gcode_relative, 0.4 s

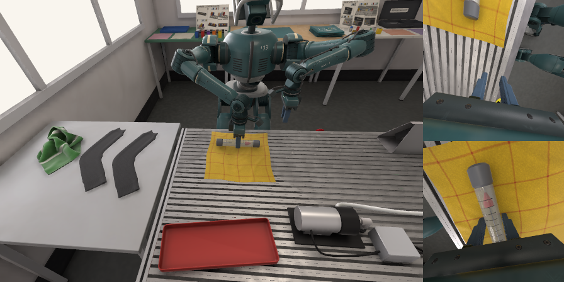R 480 -55 24, -1 0 -100, 100 -2 -1, 36. L 397 154 112, -1 0 -100, -100 0 1, 28. Base. Camera 1173 -95 646, -74 -9 -66, -9 100 -4

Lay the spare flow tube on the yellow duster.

T1 G91 G1 X-0.4 Y0.4 Z-1.2 A0.0 B0.0 C0.0 S51.8
